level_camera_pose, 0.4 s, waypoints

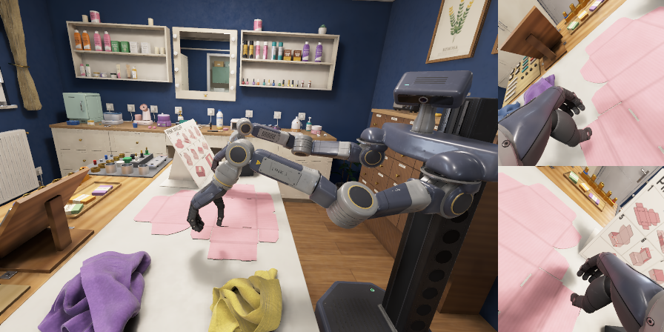R -96 377 998, 14 99 0, -99 14 0, 36, tips 15 22 124, 21 72 125, 4 72 125, -12 73 122, -28 75 109. L -97 377 593, 14 99 0, 99 -14 0, 36, tips 15 -21 125, 21 -72 125, 4 -72 126, -12 -73 122, -28 -75 109. Base. Camera 1251, 1 32 95, 100 -5 0
R476594500514599500401514500036t500500500i500500500m500500500r500500500l500500500 L476594398514599500599486500036t500500500i500500500m500500500r500500500l500500500 B500500500

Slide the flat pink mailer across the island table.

R476596499514599500401514500036t501500500l500501500 L476597398514599501599486499036t500500499l500499500
